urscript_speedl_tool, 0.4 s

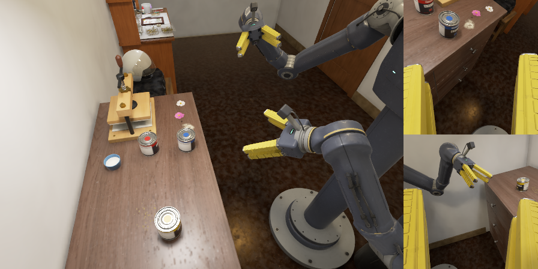R 207 355 778, -1 7 -100, -96 28 3, 110. L 164 478 459, -60 51 62, 54 -32 78, 110. Camera 684, -1 72 69, 100 1 0

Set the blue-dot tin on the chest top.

speedl(in_tool([0.000, 0.000, 0.000, 0.00, 0.00, 0.00]), a=5) # right
rq_move(0) # right
speedl(in_tool([0.028, -0.031, 0.224, 0.39, -0.30, -0.18]), a=5) # left
rq_move(0) # left
